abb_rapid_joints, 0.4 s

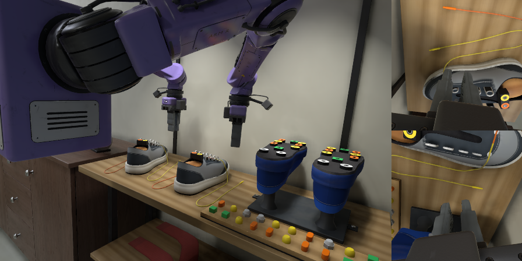R joints 121 32 46 88 -38 -79 -54, 557 -201 955, -1 1 -100, 90 44 -1, 16. L joints 118 15 48 79 -31 -79 -22, 568 94 960, 0 0 -100, -100 0 0, 16. Torso joints 753. Base. Camera -131 -578 1124, 77 61 -17, 63 -78 5
T_ROB_R: MoveAbsJ [120.7,32.1,45.7,88.1,-37.7,-79.5,-53.8], vmax, fine, tool0;
T_ROB_R: g_MoveTo 16.0;
T_ROB_L: MoveAbsJ [118.3,15.1,47.9,78.7,-31.0,-78.7,-22.5], vmax, fine, tool0;
T_ROB_L: g_MoveTo 16.0;
Set_torso [753.1];
Set_base [0.0,0.0,0.0];

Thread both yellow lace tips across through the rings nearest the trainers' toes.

T_ROB_R: MoveAbsJ [103.4,32.4,55.8,77.8,-49.4,-79.0,-109.1], vmax, fine, tool0;
T_ROB_L: MoveAbsJ [100.1,14.6,57.9,65.8,-44.5,-80.8,-76.3], vmax, fine, tool0;
